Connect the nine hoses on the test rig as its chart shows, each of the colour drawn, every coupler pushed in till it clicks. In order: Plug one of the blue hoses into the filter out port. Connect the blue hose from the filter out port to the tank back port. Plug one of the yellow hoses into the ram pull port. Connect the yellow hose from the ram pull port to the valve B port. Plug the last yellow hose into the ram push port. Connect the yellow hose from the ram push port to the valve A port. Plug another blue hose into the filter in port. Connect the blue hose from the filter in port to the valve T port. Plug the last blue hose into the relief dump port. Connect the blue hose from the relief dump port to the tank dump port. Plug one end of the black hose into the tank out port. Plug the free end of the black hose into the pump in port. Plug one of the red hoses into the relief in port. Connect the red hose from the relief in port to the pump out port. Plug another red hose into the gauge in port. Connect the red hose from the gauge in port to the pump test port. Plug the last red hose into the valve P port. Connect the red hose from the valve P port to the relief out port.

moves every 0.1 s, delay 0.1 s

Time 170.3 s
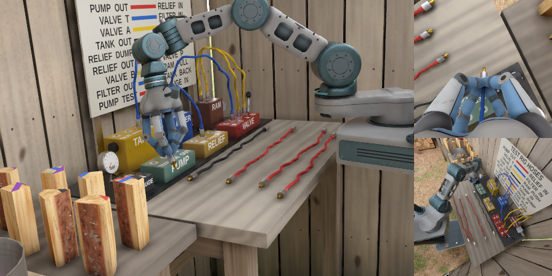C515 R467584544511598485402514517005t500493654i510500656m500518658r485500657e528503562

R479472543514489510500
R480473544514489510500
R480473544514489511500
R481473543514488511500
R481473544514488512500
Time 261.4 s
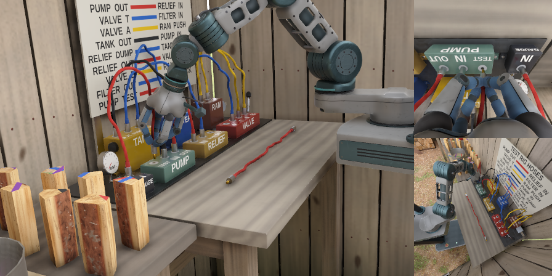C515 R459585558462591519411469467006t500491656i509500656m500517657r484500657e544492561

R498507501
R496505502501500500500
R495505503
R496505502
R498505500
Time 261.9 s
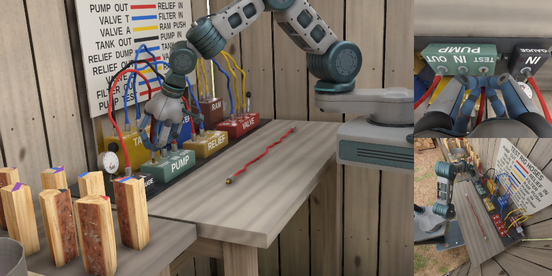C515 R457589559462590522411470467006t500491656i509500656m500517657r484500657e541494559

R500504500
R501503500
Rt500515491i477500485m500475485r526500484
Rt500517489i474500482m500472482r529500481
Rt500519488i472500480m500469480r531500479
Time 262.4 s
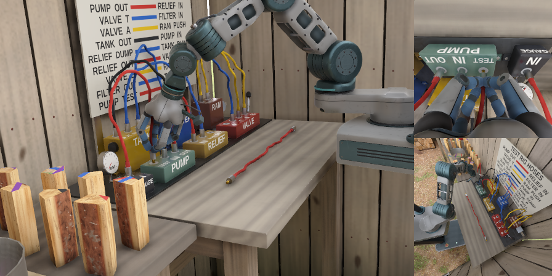C515 R457590559462590521411470467006t500491656i509500656m500517657r484500657e541495559

hold
hold
R500506500t500522485i467500474m500464474r536500473
R500510500t500529478i459500462m500456462r545500461
R500512500t500530476i458500459m500455460r546500459
R499512501i457500459m500455460
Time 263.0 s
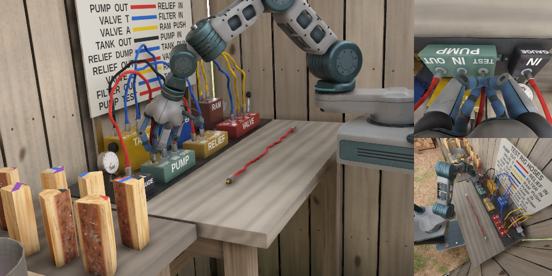C515 R457591559462590521411470467004t500492655i509500656m500516657r484500657e541495559

R499515501t500529477
R499517501
R499519501
R499520501
hold
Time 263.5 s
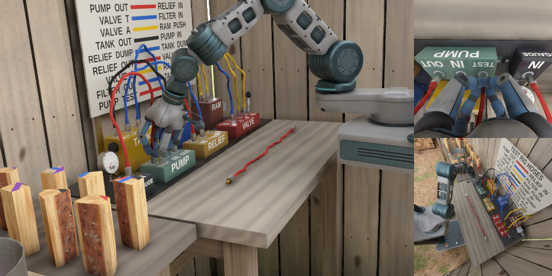C515 R457593559461589522411469467004t500493655i508500655m500516656r485500657e540496559

R498520501
hold
Ri458500460
hold
R499515501t500525481i462500465m500459465r542500464
R499507501t500509492i481500484m500476483r524500483
R500503501t500489501i507500499m500500498r499500497
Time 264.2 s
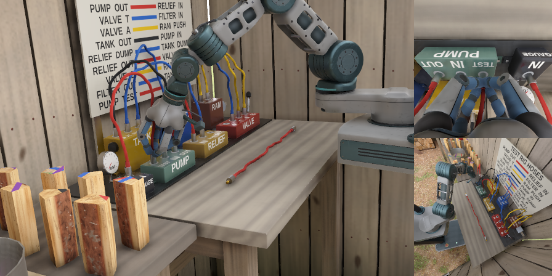C515 R457593559461589522411469467004t500493655i508500655m500516656r485500657e540496559

R500502501t500482503i517500502m500510501r490500501
Rm500511502r489500502
Rm500511502r489500502
Rm500505501r495500501
Rm500501500r499500500
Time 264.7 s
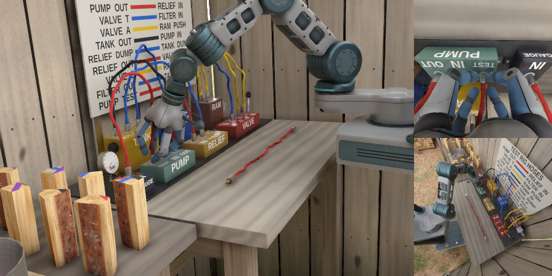C515 R457593559462590522411470467033t500475657i525500657m500527658r473500658e540496559

Rm500498500
R501499499r502500500
R503495498500499500500
R506489496500497500500
R512478494500494500500
R518469492500491500500
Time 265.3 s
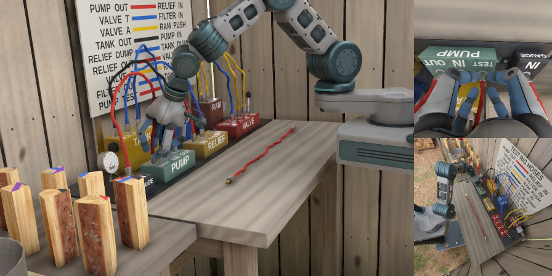C515 R460588557461590520412470462032t500474657i526500657m500526658r474500658e544492560

R523463492500488501500
R526463495500485501500
R530471505501482500500
R533481516501480500500
R535493529500480500500
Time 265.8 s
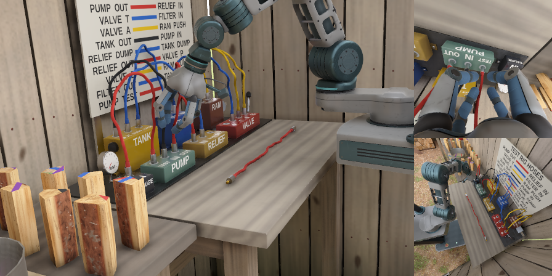C515 R472573557456589510425470441032t500474657i526500657m500526658r474500658e559482567

R536501538499480499500
R537506543499479497500
R537507543500479495500
R537507543501480492500
R536507543502480489500
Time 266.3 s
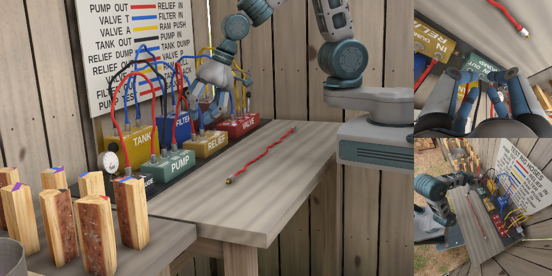C515 R492574576459591494451472418032t500474657i526500657m500526658r474500658e578478587

R535507543504480486500
R535507543506480484500
R535507542508480483500
R535507542509480483500
R536507542511480484500
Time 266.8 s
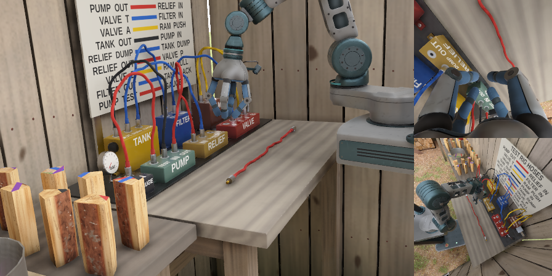C515 R511578599486599493479491403032t500474657i526500657m500526658r474500658e583478596

R536507542512481485500
R536508541514481485500
R536508541515481486500
R536508540516483487500
R537507541516486488500
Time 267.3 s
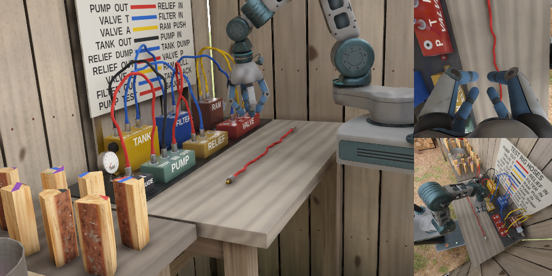C515 R530582621510598515515514402032t500474657i526500657m500526658r474500658e583479598

R537507541517490489500
R537507541517494490500
R536507541517497490500
R536508541517498491500
R537508542517499491500
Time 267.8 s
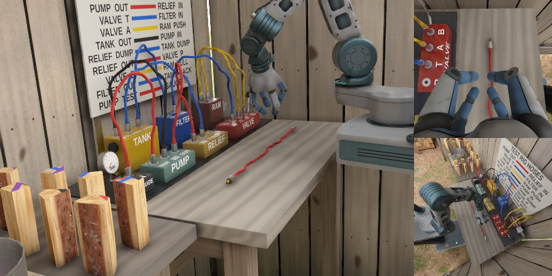C515 R550585644524587544533535412032t500474657i526500657m500526658r474500658e582480599

R537508541517500491500
R532509537516500492500
R527511531514500493500e477518509
R520514523512500494500e476520507
R513517515509500496500
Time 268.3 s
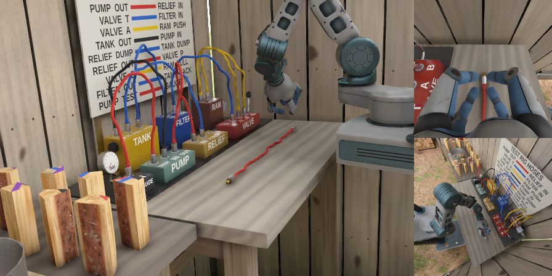C515 R567590663535569564540551424032t500474657i526500657m500526658r474500658e573486602

R505518507506500497500
R501517502504500498500
R500513500
R500508500501500500500
hold
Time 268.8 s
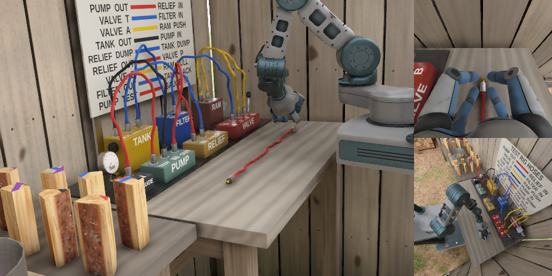C515 R570598666537562569542555428032t500474657i526500657m500526658r474500658e561495604

R499501500
hold
hold
hold
R500504499
R499509497
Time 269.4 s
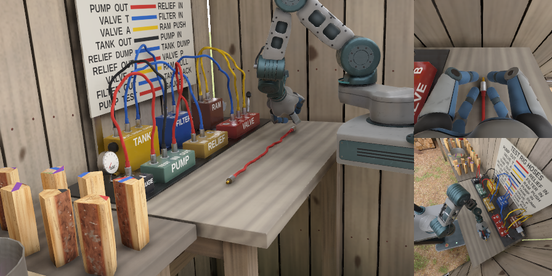C515 R570599666537562569542556428032t500474657i526500657m500526658r474500658e560496604

R498514497
R499517498
R500516499
R500512499
R499507499
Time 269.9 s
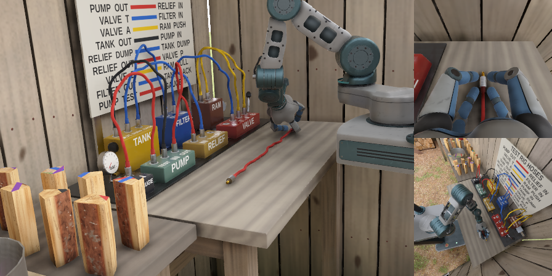C515 R569606665537561569542556428032t500474657i526500657m500526658r474500658e555502604

R500504500t500505500i496500500m500495500r506500500
R500503500
R501503500t500505500i496500500m500495500r506500500
R500503500t500505500i496500500m500495500r506500500
R500503500t500505500i496500500m500495500r506500500
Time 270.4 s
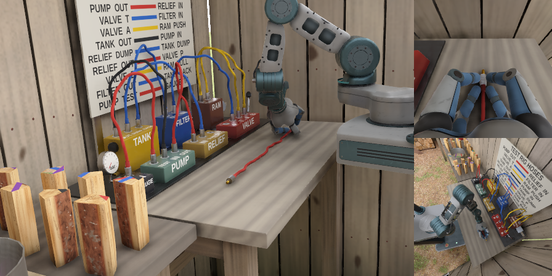C515 R569609665537562569542556428021t500480658i521500657m500520657r481500658e553504604

R500503500t500505500i496500500m500501500r501500499
R500503501t500505500i496500500m500501500
R500505501t500505500i496500500r499500499
R500505500t500505500i496500500
R500505500t500505500i496500500
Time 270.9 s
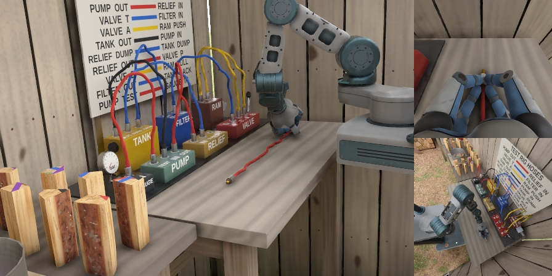C515 R569609665537561570542556428012t500487658i516500657m500519657r482500657e553505604

Rt500505500i495500500
Rt500506500i495500500
Rt500506500i495500500
Rt500503499i494500499
Rt500501499i493500499
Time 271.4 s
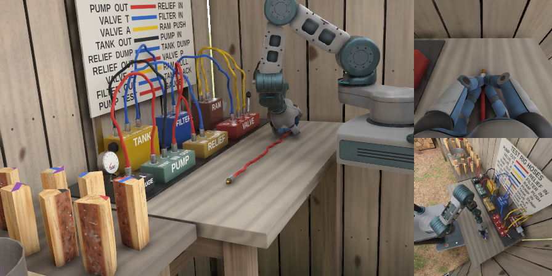C515 R569609665537561570542556428007t500492659i513500659m500518657r482500657e553505604

Rt500501498i492500499
Ri491500499
Ri490500498
Rt500508496i488500493m500495498r505500497
Rt500516491i476500484m500483491r518500491
Rt500523485i466500474m500473483r528500483
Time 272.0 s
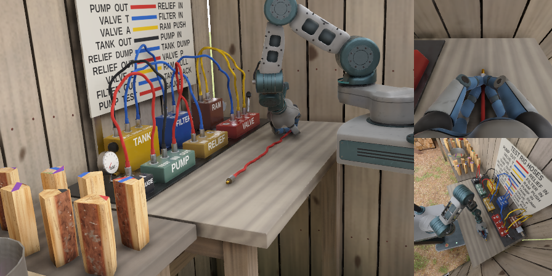C515 R569609665537561570542556428008t500491659i510500660m500518656r482500657e552505604

Rt500524484i464500472m500470481r530500481
R499501501i464500473m500471482
R500497501
R500488500497500502500
R501477500493500504500t500521487i468500477m500475485r526500484
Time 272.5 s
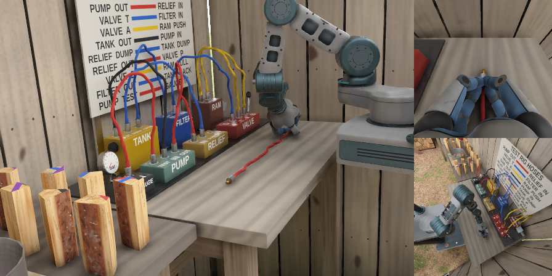C515 R569609665537562569542556428005t500493657i509500659m500517656r484500656e553504604

R499472500487500507500t500517490i473500482m500480489r520500488
R495471501482500510500i472500481m500479488r522500488
R488473500478501512500t500520488i469500478m500475486r525500485
R481477500476501513500t500522486i466500475m500472483r528500482
R475480500475502514500t500523485i464500473m500471481r529500480
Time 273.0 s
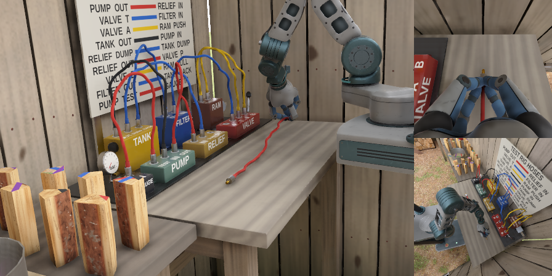C515 R566596664527582551535541416005t500493658i510500659m500517656r484500656e578485609

R474483500476504514500
R475484500478508514500
R477486500480513514500
R479487500482517514500
R480488500483519514500
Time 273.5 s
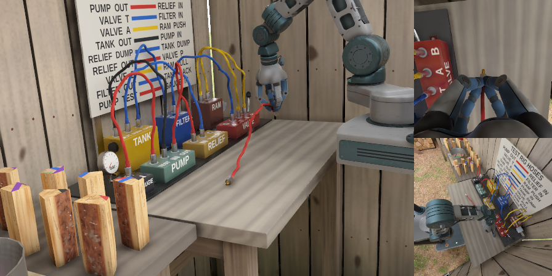C515 R553588662508599512517510402004t500493657i510500659m500517656r484500656e593482616

R480489499484520515500
R480489499485520517500
R481489498486520518500
R481489498487520519500
R480489498489520519500r529500481
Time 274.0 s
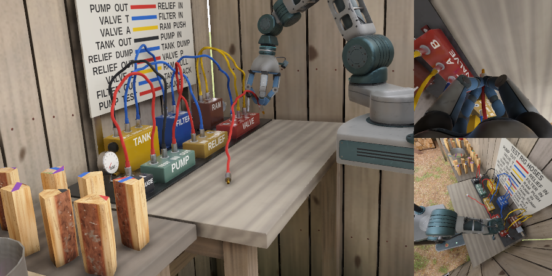C515 R542582661480597487484484403004t500493657i510500659m500517656r484500656e598483624

R479489497491521518500
R477489496493522516500
R475489496495524513500
R473493497498526509500
R473500499499528505500
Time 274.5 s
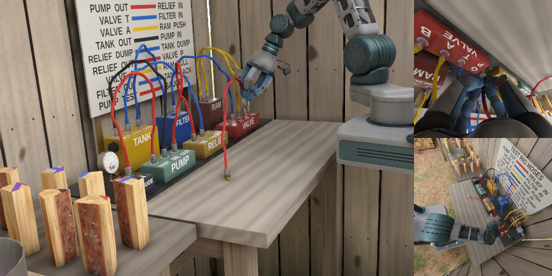C515 R530575660448585489456462418004t500493657i510500659m500517656r484500656e602482624

R474509501500527502500
R477517503500525500500
R482521503500520500500
R488522503500514500500
R493519502500508500500
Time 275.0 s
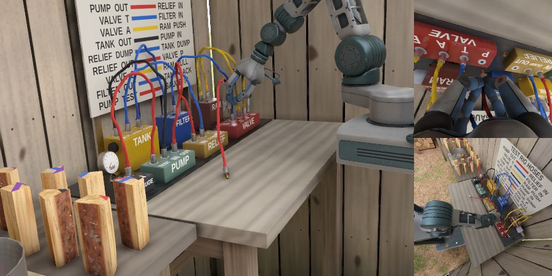C515 R517580661445582513427460445004t500493657i510500659m500517656r484500656e593480616

R496512502t500520487i467500476m500474484r526500483
R498507500500501500500t500518489i470500480m500477487r523500486
Rt500516490i473500482m500480489r521500488
R500501500t500518489i470500479m500477486r524500486
Rt500516490i473500482m500480488r521500488
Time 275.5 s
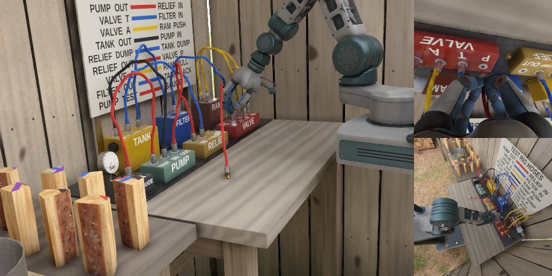C515 R515586662446582518423460451005t500493657i510500659m500517656r484500657e588482618

hold
hold
hold
hold
hold
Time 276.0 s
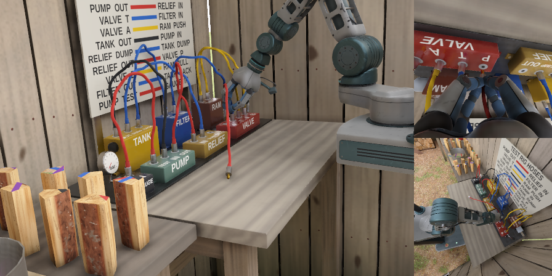C515 R515586662446582518423460451005t500493657i510500659m500517656r484500657e588482618

hold
R500503500497500498500
R500507500496500497500
R498507501497500497500
R497506501t500517489i471500480m500478487r522500486
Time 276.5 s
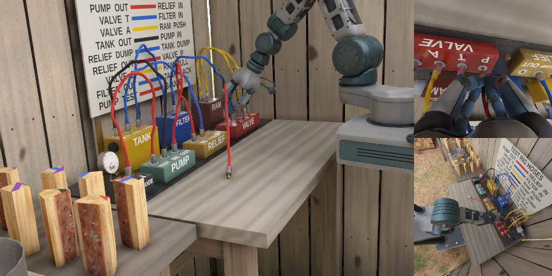C515 R515588662447584515422460452005t500493657i510500659m500517656r484500657e587482619

R495505502t500519488i468500477m500475485r525500484
R495506502t500521486i465500474m500472482r528500481
R497506501t500522485i464500473m500471481r529500480
R500505500
Rr529500481
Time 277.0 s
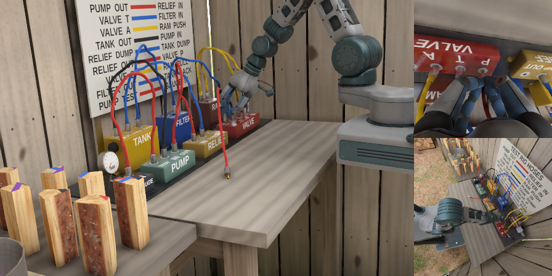C515 R513590662449585515421461452004t500494657i510500659m500517656r484500656e585484620

hold
R500503500499500500500
hold
hold
hold
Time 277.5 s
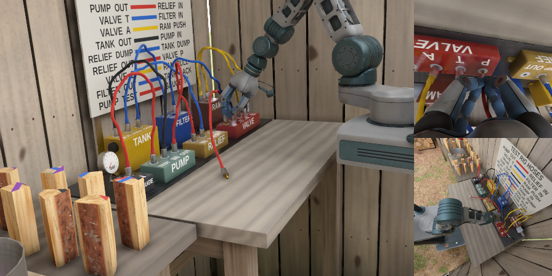C515 R513591662448584515422460452004t500494657i510500659m500517656r484500656e585484621

hold
R500506500t500525482i460500467m500467476r534500475
R501510499t500532475i451500454m500458465r543500464
R502513499t500533474i450500451m500457463r544500462
R502513499m500457463
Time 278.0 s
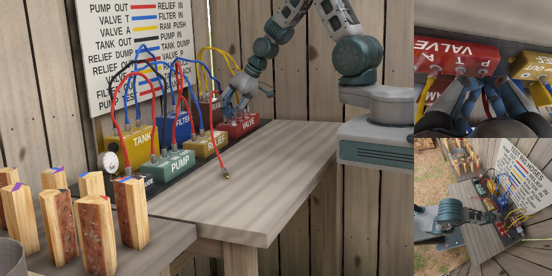C515 R513592662448584515422460452003t500494657i510500659m500516656r484500656e584484621

R502515499t500532474
R501518499
R501519500
R502520499
R501520500
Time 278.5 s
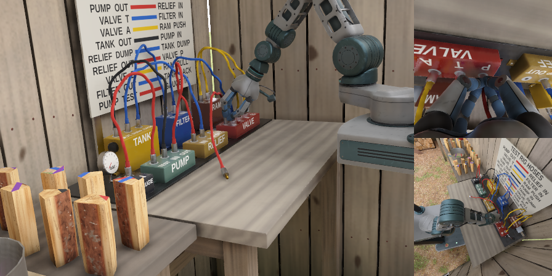C515 R514594662446583516423459452001t500495656i510500659m500515655r485500655e584485623

Ri450500450
Rm500459465r541500464
hold
hold
R500510500t500531475i451500451m500460466r541500465
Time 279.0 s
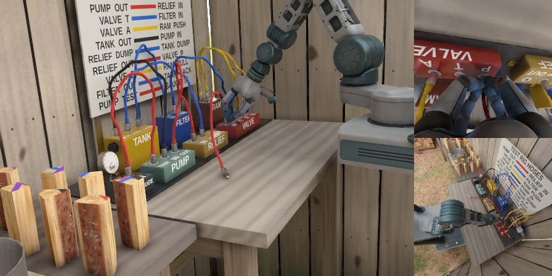C515 R514594662445582517423458451000t500495656i510500659m500514654r486500655e584486623

R500504500t500520484i462500467m500469478r531500477
R500502500t500497496i491500489m500492495r508500494
Rt500481501i513500497m500510502r490500502
Rt500480502i516500499m500513503r487500503
Rm500514504r486500503
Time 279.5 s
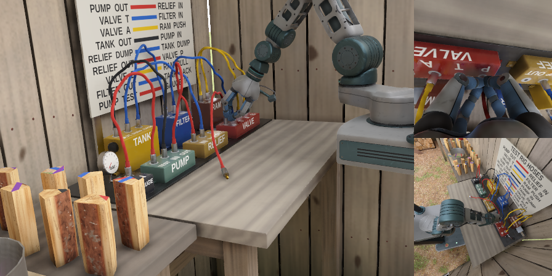C515 R514594662448584515422460452005t500490654i512500656m500515654r485500655e584485622

Rm500512504r488500503
Rm500503501r491500502
Rm500499499
Rm500497499
Rr497500500
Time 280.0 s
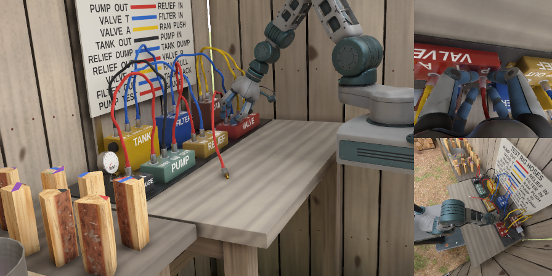C515 R514595662448584514421460453035t500474657i526500657m500528658r471500658e583485622

Rr498500500
R500497501r499500500
R503493500r499500500
R508486497r500500501
R515479492
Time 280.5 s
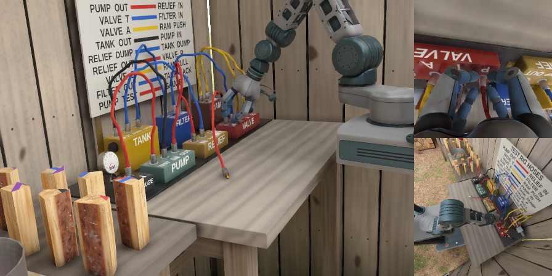C515 R515593661448584514421460453033t500474657i526500657m500526657r471500658e584485622

R519477484r501500500
R519479473500501499500
R515484462499502497500r502500499e523487466
R510491452498505494500r502500499e517490463
R508497446496509491500
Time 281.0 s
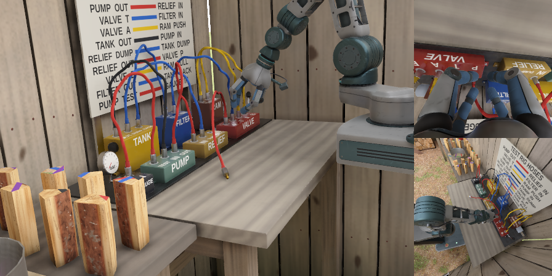C515 R524583648451586515419462455033t500474657i526500657m500526657r472500658e596478609

R506500444494512487500
R505500443492515484500e497498474
R504500443491517483500e493499486
R503500444490518484500e486500491
R501501445488518484500
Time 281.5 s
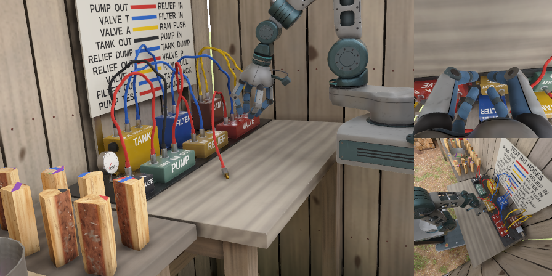C515 R528583619477596513404480481033t500474657i526500657m500526657r473500657e598476594

R495502446487518484500
R487503449486518485500
R479505452485518486500
R472506454484517488500
R468507455483517489500
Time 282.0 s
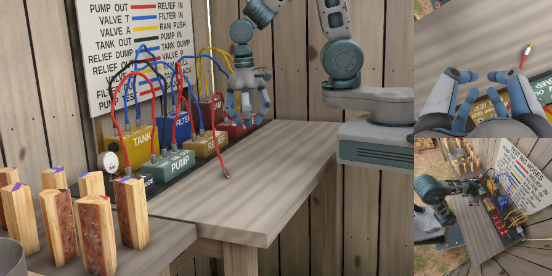C515 R523584591505600493401506516033t500474657i526500657m500526657r473500657e581477589

R467507455482518490500
R468508457482518492500
R471510460482517494500
R476513466483516495500
R482516476486513497500
